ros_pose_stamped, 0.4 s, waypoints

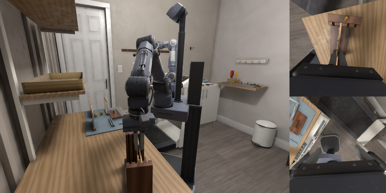R 388 -217 395, 0 0 -100, 0 -100 0, 110. L 13 713 167, 0 0 -100, 87 50 0, 8. Base. Camera -165 1108 471, 35 -90 -25, -93 -36 0
right_pose: {position: {x: 0.3880, y: -0.2172, z: 0.3955}, orientation: {x: 1.000, y: -0.001, z: -0.001, w: 0.001}}
right_gripper: {position: 0.1100}
left_pose: {position: {x: 0.0129, y: 0.7126, z: 0.1675}, orientation: {x: -0.500, y: -0.866, z: 0.000, w: 0.000}}
left_gripper: {position: 0.0078}
base: {forward: 0.0000, left: 0.0000, turn_left: 0.000}

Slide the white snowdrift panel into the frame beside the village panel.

right_pose: {position: {x: 0.3881, y: -0.2177, z: 0.3954}, orientation: {x: 1.000, y: -0.001, z: 0.000, w: 0.000}}
left_pose: {position: {x: 0.0394, y: 0.6879, z: 0.2250}, orientation: {x: -0.500, y: -0.866, z: -0.001, w: 0.001}}
left_gripper: {position: 0.0278}
base: {forward: 0.0001, left: 0.0001, turn_left: -0.001}
